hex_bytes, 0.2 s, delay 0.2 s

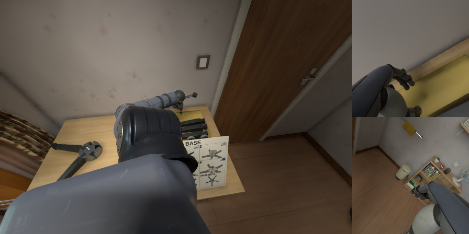R 490 238 -245, 0 100 0, 95 0 32, 96, tips 15 -12 123, 21 106 124, 4 106 125, -13 107 122, -28 104 102. L 30 674 672, 11 99 -7, 20 -9 -97, 42, tips 15 -18 125, 23 -76 125, 6 -75 125, -10 -40 66, -21 -39 60. Base. Head 72 48. Camera 787, 0 74 67, 100 0 0

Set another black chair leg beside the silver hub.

8008008008008008000008008008008008008008008008008008008008008008009238E58A87F4804835909800800800800800800800800800800800800800800800800800800800800
